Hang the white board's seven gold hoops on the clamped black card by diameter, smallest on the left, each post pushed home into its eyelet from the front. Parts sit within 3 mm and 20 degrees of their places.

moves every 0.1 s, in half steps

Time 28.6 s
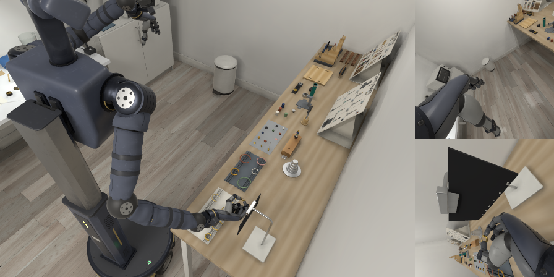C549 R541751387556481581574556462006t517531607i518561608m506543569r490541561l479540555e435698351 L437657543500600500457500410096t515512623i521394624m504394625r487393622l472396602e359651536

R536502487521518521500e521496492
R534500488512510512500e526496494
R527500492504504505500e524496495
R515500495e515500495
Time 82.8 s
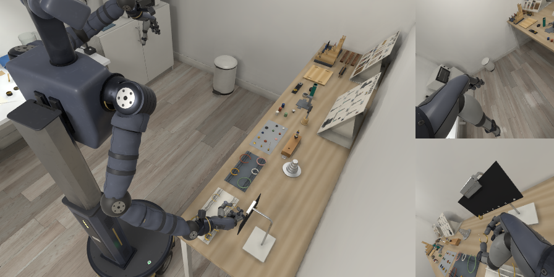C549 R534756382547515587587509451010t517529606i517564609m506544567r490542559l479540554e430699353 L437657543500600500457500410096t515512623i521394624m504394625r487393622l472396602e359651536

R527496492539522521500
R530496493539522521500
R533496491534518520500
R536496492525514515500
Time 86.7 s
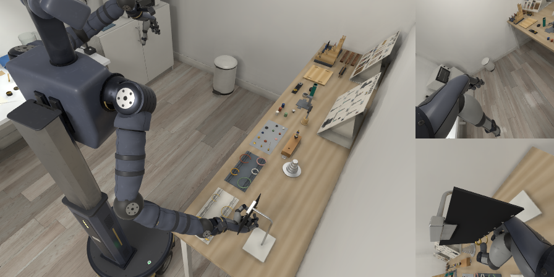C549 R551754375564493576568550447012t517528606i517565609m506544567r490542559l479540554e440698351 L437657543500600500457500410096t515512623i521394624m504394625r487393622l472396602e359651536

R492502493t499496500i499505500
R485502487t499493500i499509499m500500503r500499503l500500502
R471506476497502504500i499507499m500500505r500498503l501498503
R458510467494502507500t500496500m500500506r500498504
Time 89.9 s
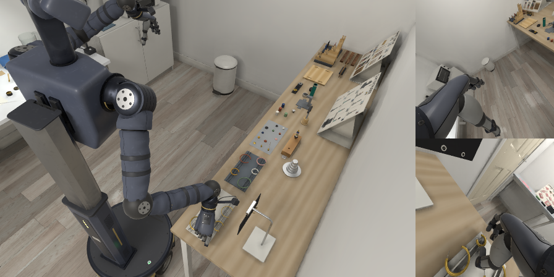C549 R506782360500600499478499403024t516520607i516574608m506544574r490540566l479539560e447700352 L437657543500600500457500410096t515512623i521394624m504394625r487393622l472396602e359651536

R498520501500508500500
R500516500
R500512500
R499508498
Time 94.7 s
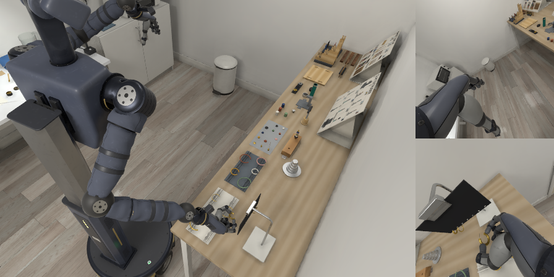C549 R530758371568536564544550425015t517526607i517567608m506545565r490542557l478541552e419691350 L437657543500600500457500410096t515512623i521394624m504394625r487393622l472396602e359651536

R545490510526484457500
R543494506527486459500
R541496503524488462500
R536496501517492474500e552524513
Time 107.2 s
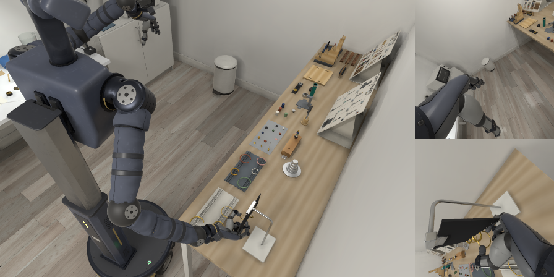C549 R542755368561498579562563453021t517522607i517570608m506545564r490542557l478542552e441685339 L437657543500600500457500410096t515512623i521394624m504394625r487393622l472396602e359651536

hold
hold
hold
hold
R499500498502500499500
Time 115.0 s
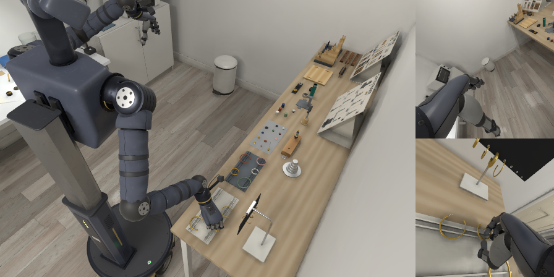C549 R513784375500600500557500418003t517533607i518560608m506543574r490540566l479539560e446696349 L437657543500600500457500410096t515512623i521394624m504394625r487393622l472396602e359651536

R501512502
R500510500
hold
hold
hold
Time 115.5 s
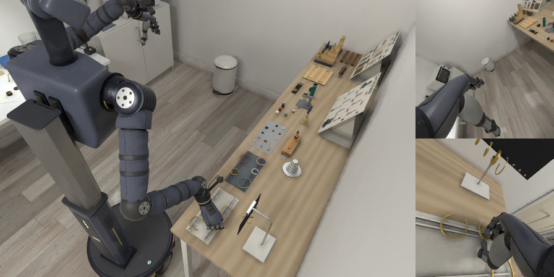C549 R513786375501600500558499418003t517533607i518560608m506543574r490540566l479539560e446697349 L437657543500600500457500410096t515512623i521394624m504394625r487393622l472396602e359651536

Rt500505499i500495500
hold
Rt500504500
Rt500502500i500496500
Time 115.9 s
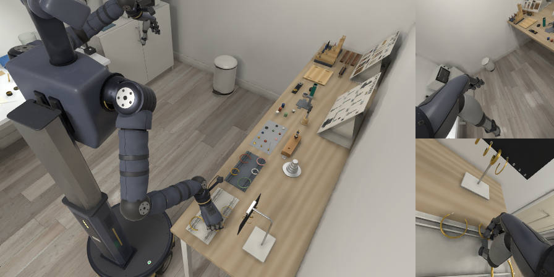C549 R513786375501600500558499418000t517538606i519556608m506543574r490540566l479539560e446697349 L437657543500600500457500410096t515512623i521394624m504394625r487393622l472396602e359651536

R500502500i500496500
Rt500497500i500498500
Rt500499499i500499499m500500499r500500499l500500499
Rt501502498i501497498m500500497r500500497l500500497
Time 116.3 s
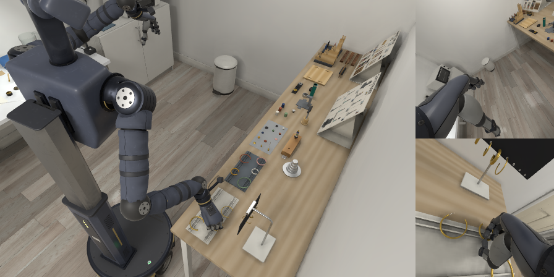C549 R513786375501600500558500418000t517537606i519554607m506543573r490540566l479539559e446697349 L437657543500600500457500410096t515512623i521394624m504394625r487393622l472396602e359651536

Rt501504498i501496498l501500497
Rm500500497r500500497
Rt500503499i500497499m500500497r500500497l501501498
Rm500500497l500500498
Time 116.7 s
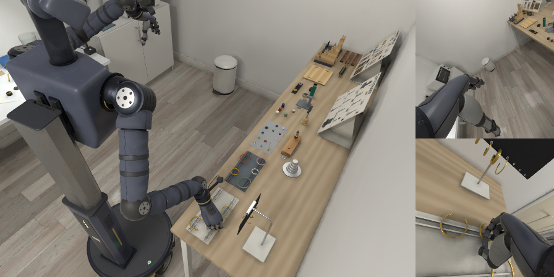C549 R513786375501600500558500418000t518537606i519553607m506543569r490540562l479540556e446697349 L437657543500600500457500410096t515512623i521394624m504394625r487393622l472396602e359651536

Rt500502500i500498500m500500497r500500497l500500498
Rt500502499m500500497r500501498l500501498
Rt500503499i500497499m500501498
Rm500501498r500501498
Rl500501499
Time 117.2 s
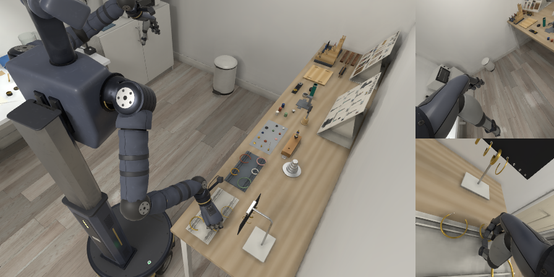C549 R513786375501600500558500418000t518537606i519553607m507544566r490541559l479541553e446697349 L437657543500600500457500410096t515512623i521394624m504394625r487393622l472396602e359651536

R500498500m500500499r499501498
R500492500m500500499
R500484500e504492489
R500480500t500502500i500498499m500500501r500500501l500499500
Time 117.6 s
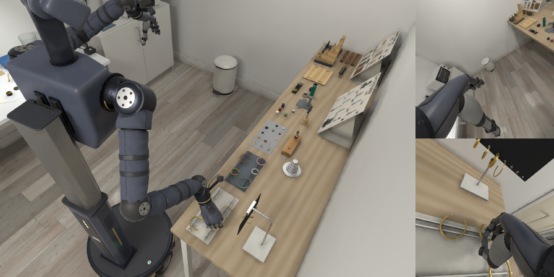C549 R513784375501600500558500418000t518538606i519553608m507544565r490542558l478542553e446696348 L437657543500600500457500410096t515512623i521394624m504394625r487393622l472396602e359651536

R500480500m500500502l501499501
R500478500r500500502
R500482500m500500502l501500502
hold
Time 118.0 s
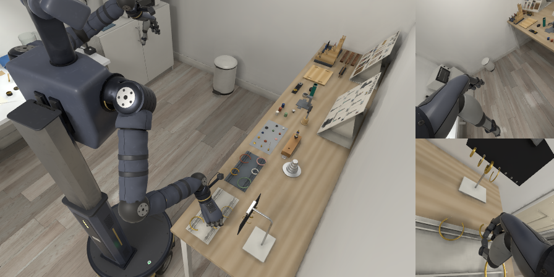C549 R513780375501600500558500418000t517538606i519553608m507544567r490541560l479541554e445694347 L437657543500600500457500410096t515512623i521394624m504394625r487393622l472396602e359651536

hold
hold
R496502497500486500500
R494504496500470500500
R492510493500464500500
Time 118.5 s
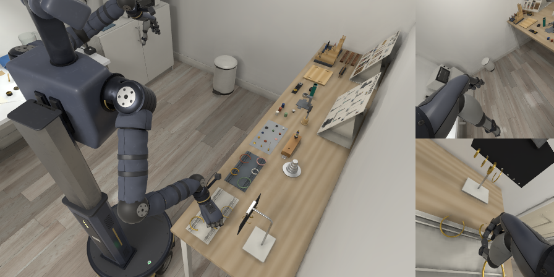C549 R512780375501600500563500423000t517538606i519553608m507544567r490542560l479541555e445692344 L437657543500600500457500410096t515512623i521394624m504394625r487393622l472396602e359651536

R493514494500464500500e508468474
R493516494500468500500
R496514497500474500500
R497508499
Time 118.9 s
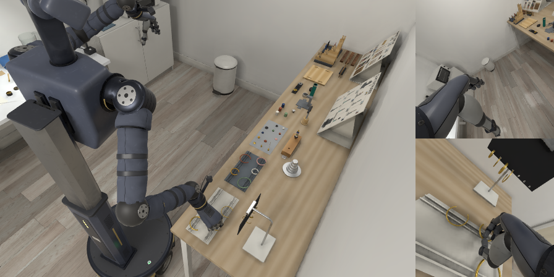C549 R511783374500600500581499441000t517538606i519553608m507544567r490542560l479541555e447687340 L437657543500600500457500410096t515512623i521394624m504394625r487393622l472396602e359651536

R497500499502496499500
hold
R500500500
hold
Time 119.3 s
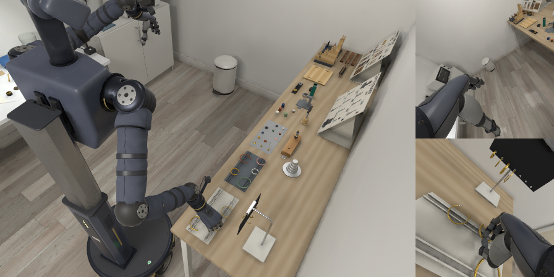C549 R511784374501600501583500444000t517538606i519553608m507544567r490542560l479541555e446686340 L437657543500600500457500410096t515512623i521394624m504394625r487393622l472396602e359651536

R501506502
R501510502
R500508500
R499504498
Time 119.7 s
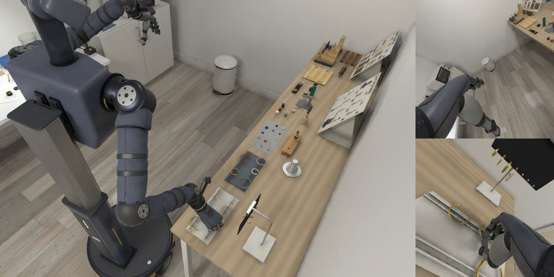C549 R511785374501600501583500444000t517538606i519553608m507544567r490542560l479541555e446687341 L437657543500600500457500410096t515512623i521394624m504394625r487393622l472396602e359651536

hold
hold
R500500500t500501499
Rt500501500i500499500
Rt500499500i500501500
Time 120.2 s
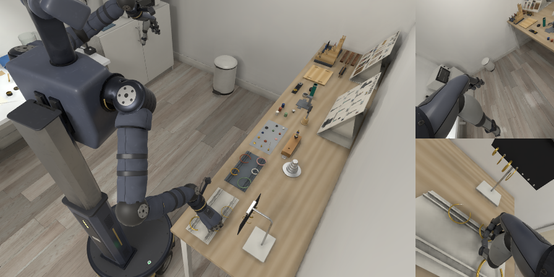C549 R511785374501600501583500444000t517538606i519553608m507544567r490542560l479541555e446687341 L437657543500600500457500410096t515512623i521394624m504394625r487393622l472396602e359651536

Rt500498500i500502500
Rt500496500i500504499
Rt500495500i499508500m500500502r500500502l500500502
Rm500499504r500498503l500498503
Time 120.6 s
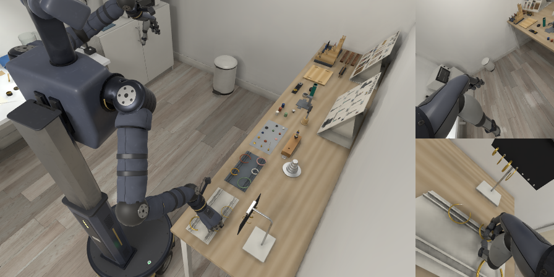C549 R511785374501600501583500444002t517534606i519557607m507544568r490542561l479541555e446687341 L437657543500600500457500410096t515512623i521394624m504394625r487393622l472396602e359651536

Rm500499505r500499504
Rm500500502r500499503l500499503
R500496500m500500502
R500492500m500500502r500500502
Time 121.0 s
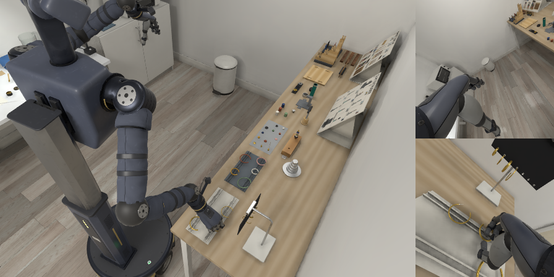C549 R511785374501600501583500444005t517532606i518562608m507543572r490540564l478539558e446687341 L437657543500600500457500410096t515512623i521394624m504394625r487393622l472396602e359651536

R500486500
R500482500
R500478500
R500478500
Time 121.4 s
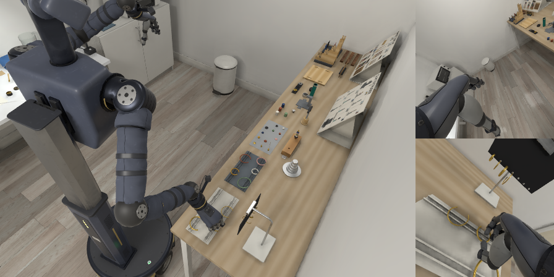C549 R511781374501600501583500444006t517532606i518562608m507543574r490540566l478539559e446685339 L437657543500600500457500410096t515512623i521394624m504394625r487393622l472396602e359651536

R500484500
R500494500
hold
hold
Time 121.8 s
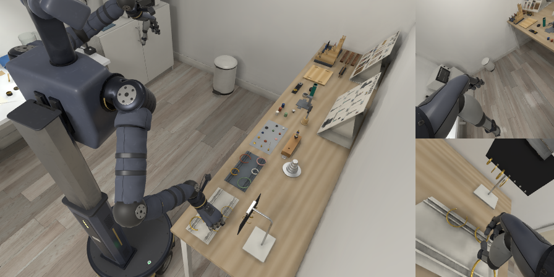C549 R511779374501600501583500444006t517532606i518562608m507543574r490540566l478539559e446684338 L437657543500600500457500410096t515512623i521394624m504394625r487393622l472396602e359651536

R500486500e508488494
R500474500
R500480500
hold
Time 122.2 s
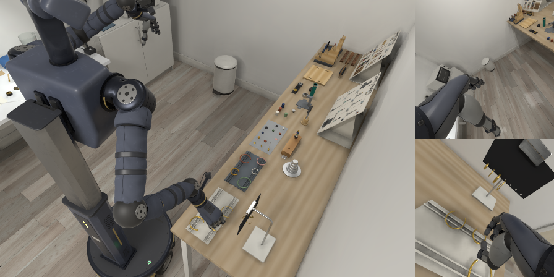C549 R511776374501600501583500444006t517532606i518562608m507543574r490540566l478539559e446682337 L437657543500600500457500410096t515512623i521394624m504394625r487393622l472396602e359651536

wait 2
Rt500499501i499501502
Rt501493509i498509511
Rt501477517i497526517
Rt500464516i496535513
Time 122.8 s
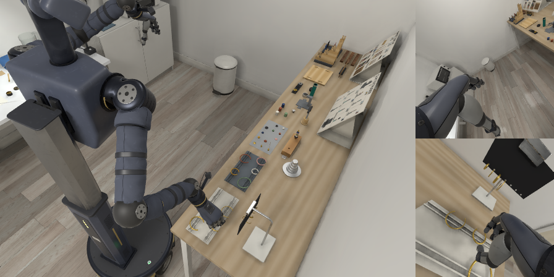C549 R511776374501600501583500444029t518518620i515580624m507543574r490540566l478539559e446682337 L437657543500600500457500410096t515512623i521394624m504394625r487393622l472396602e359651536

Rt500467508i500530504
Rt497477500i501516499
Ri501508498
hold
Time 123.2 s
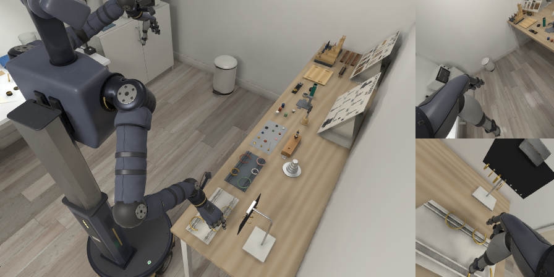C549 R511776374501600501583500444070t516489623i515604624m507543574r490540566l478539559e446682337 L437657543500600500457500410096t515512623i521394624m504394625r487393622l472396602e359651536

hold
R499494498498520501500t499508501i500489502
R504490498498542501500t499511501i500482502
R506490499500552500500t500514501i500483501e494544529
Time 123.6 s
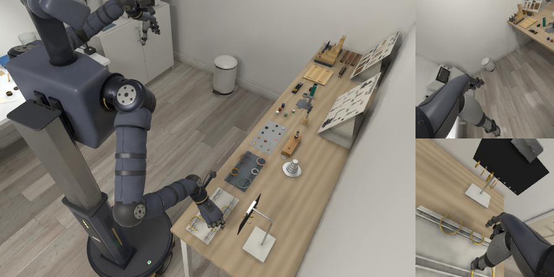C549 R512774374501600500570500429055t515497624i515591626m507543574r490540566l478539559e445685339 L437657543500600500457500410096t515512623i521394624m504394625r487393622l472396602e359651536

R507496497500552500500t500512500i500489500e500544533
R509500496498552501500t500510500e502548541
R511504495498554501500t500503500i500496500e506550546
R511506495498554501500t500506500i500492500m500500497r500500497l501500498e511548548
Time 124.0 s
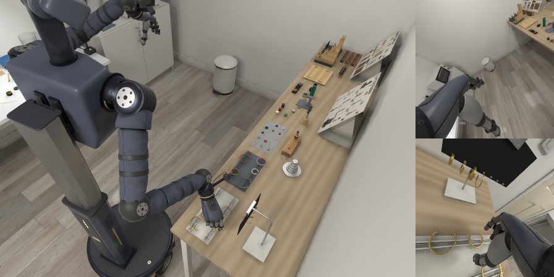C549 R513774373501600500541499409041t515507624i515584625m507543574r490540566l478539559e445695348 L437657543500600500457500410096t515512623i521394624m504394625r487393622l472396602e359651536

R509510496498552501500t500501500i500498500m499500500r501500500l501500500e511544548
R505514497498546501500t500507500i500496500m500500499r500500499l500500499e512538545
R504516498498536501500t500500499i500504500m500500502r500500502l500500501
R502510499500520500500t500499500i500504500l500500501
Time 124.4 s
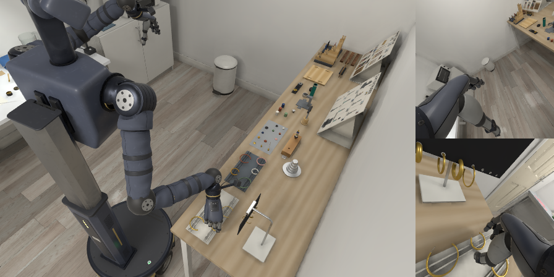C549 R515777372500600499508499400035t515512624i515580625m506543573r490540565l479539559e448704357 L437657543500600500457500410096t515512623i521394624m504394625r487393622l472396602e359651536

Rt500498500
hold
hold
R500508500
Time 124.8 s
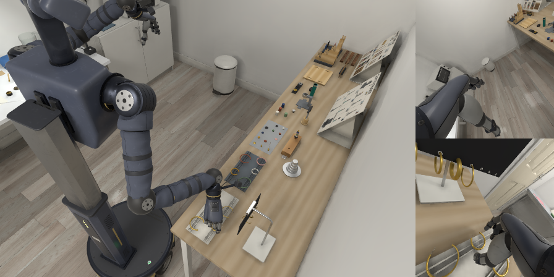C549 R515778372500600499505499400039t515510624i515584625m506543574r490540566l479539560e448704358 L437657543500600500457500410096t515512623i521394624m504394625r487393622l472396602e359651536

R502516499
R502518499
R500516500499500498500
R500512500
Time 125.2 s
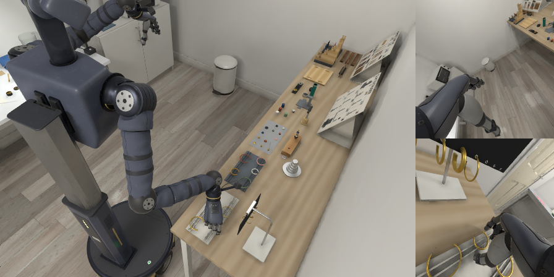C549 R515782372500600499505499400039t515510624i515584625m506543574r490540566l479539560e448705359 L437657543500600500457500410096t515512623i521394624m504394625r487393622l472396602e359651536

R500508500
hold
R500502500
hold
hold
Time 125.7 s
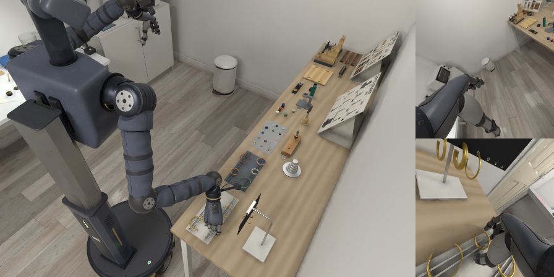C549 R515782372501600499505499400039t515510624i515584625m506543574r490540566l479539560e448706360 L437657543500600500457500410096t515512623i521394624m504394625r487393622l472396602e359651536

hold
Rt500506500i500495500
hold
Ri500495500
Rt500504500i500495500
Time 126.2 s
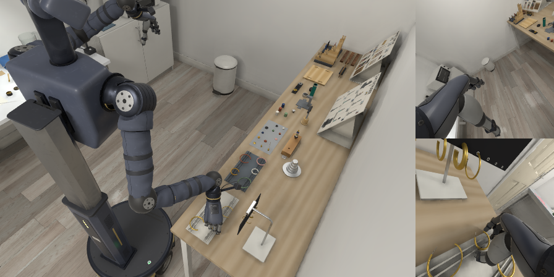C549 R515782372501600499505499400031t515515624i515579625m506543574r490540566l479539560e448706360 L437657543500600500457500410096t515512623i521394624m504394625r487393622l472396602e359651536

Rt500503500i500495500
Rt500503500i500495500
Rt501501500i501498500
Rt501506499i501494499m500500498r500500498l500500498
Rt501507499m500500497r500500497l501500497
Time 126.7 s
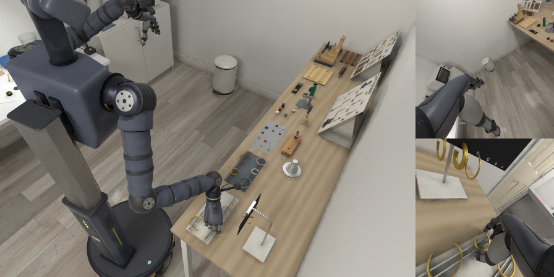C549 R515782372501600499505499400028t515516624i515576625m506543573r490540565l479539559e448706360 L437657543500600500457500410096t515512623i521394624m504394625r487393622l472396602e359651536

Rt500508499i500493499m500500497
Rt500508499m500500497r500500497l501501497
Rm500500497r500500497
Ri501493499m500500497l500500498
R500496500m500500497r500500497l500500498
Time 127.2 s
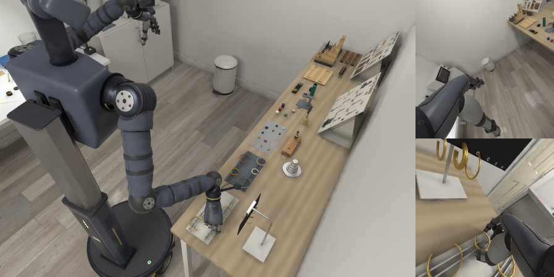C549 R515782372501600499505499400028t515517624i515576625m506543569r490540561l479540555e448706360 L437657543500600500457500410096t515512623i521394624m504394625r487393622l472396602e359651536

R500490500
R497484499m500500497r500501498l500501498
R498482501
R500480500
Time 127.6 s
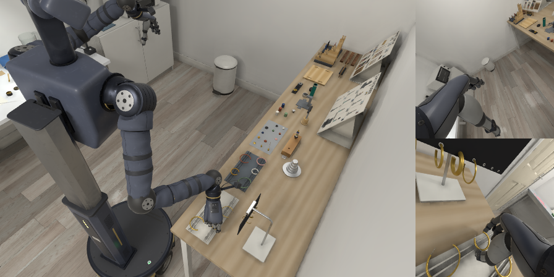C549 R515780372501600499505498400028t515517624i515575625m506543566r490541559l479540553e448705359 L437657543500600500457500410096t515512623i521394624m504394625r487393622l472396602e359651536

R500478500m500501499r500501499l500501499
R500482500
R500492500
hold
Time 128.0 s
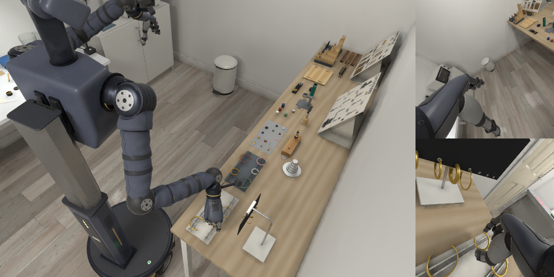C549 R515776372501600499505499400028t515517624i515575625m506544565r490542558l478541552e447704358 L437657543500600500457500410096t515512623i521394624m504394625r487393622l472396602e359651536

hold
R500490496509494487500e477482475
R501478493520488473500e457458447
R500474491528486465500e449444438
